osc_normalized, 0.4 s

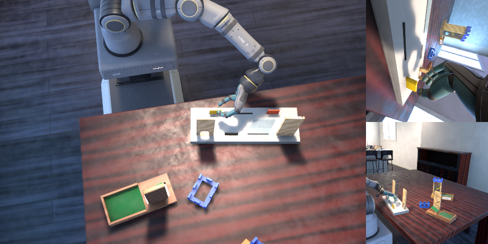R 384 310 70, -14 -81 -57, 99 -16 0, 19, tips 13 24 104, 18 55 105, 3 56 105. Base. Camera 975 129 1398, -39 3 -92, 15 99 -3

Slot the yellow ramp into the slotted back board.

[-0.012, -0.073, -0.133, 0.009, 0.008, 0.004, 0.53, 0.000, 0.000, 0.000, 0.000, 0.000, 0.000, 0.000, 0.000, 0.000, 0.000, 0.000, 0.000]
